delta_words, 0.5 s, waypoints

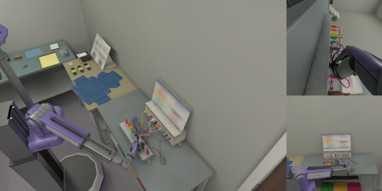R -47 1336 805, 76 47 44, -29 -35 89, 0, tips 5 47 117, 15 65 123, 7 33 70, -8 29 64, -17 31 57. Base. Camera 1392, -2 70 71, 100 3 0

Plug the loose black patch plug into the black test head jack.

R right 1 up 7 away 3 tipnear 11 tipright 3 open 1t515530481i510454476m500500500r500500499l502500501 B500500500
